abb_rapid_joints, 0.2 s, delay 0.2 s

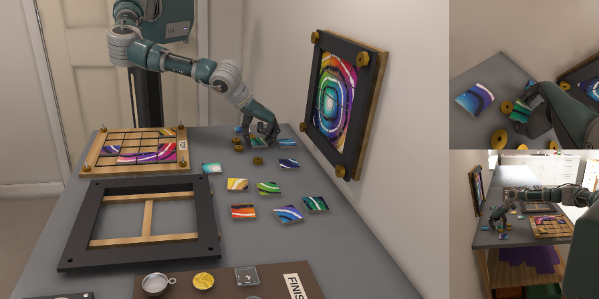R joints 71 45 -79 63 103 -51 -42, 669 -233 17, 0 0 -100, 66 75 0, 43, tips 15 18 124, 24 76 125, 6 76 125, -9 41 58, -21 41 52. Torso joints 665. Base. Camera 1139 -1023 452, -53 71 -46, 79 61 2
MoveAbsJ [70.7,45.2,-78.6,62.8,102.9,-51.3,-41.6], vmax, fine, tool0;
g_MoveTo 43.1;
Set_thumb [15.3,18.0,124.0];
Set_index [23.8,76.1,125.1];
Set_middle [6.4,76.0,124.9];
Set_ring [-9.5,41.1,57.6];
Set_little [-21.5,40.6,52.1];
Set_torso [664.6];
Set_base [0.0,0.0,0.0];

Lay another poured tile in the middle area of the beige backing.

MoveAbsJ [74.9,55.7,-79.1,75.1,103.3,-54.4,-36.5], vmax, fine, tool0;
g_MoveTo 28.4;
Set_thumb [16.4,34.2,120.9];
Set_index [22.5,68.2,124.0];
Set_middle [6.1,68.0,123.2];
Set_ring [-10.5,42.0,55.7];
Set_little [-21.3,41.1,51.6];
Set_torso [665.5];
Set_base [-0.1,0.0,0.0];
